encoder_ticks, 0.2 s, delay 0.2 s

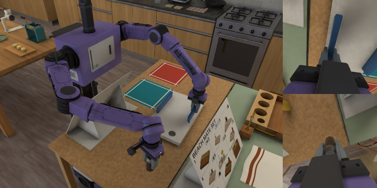R joints 90 37 82 58 -55 -99 -25, 641 -305 949, 0 0 -100, 97 -24 0, 37. L joints 107 -6 0 54 19 -62 -67, 640 191 874, 0 0 -100, -100 -4 0, 18. Torso joints 787. Base. Camera 907 -772 1724, -44 66 -61, 83 56 0
3069,2467,2978,2708,1422,917,1765,37,3267,1979,2049,2661,2265,1343,1290,18,787,0,0,2048

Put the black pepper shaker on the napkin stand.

3070,2468,2978,2710,1422,917,1765,27,3263,1979,2049,2658,2264,1343,1291,0,787,0,0,2048
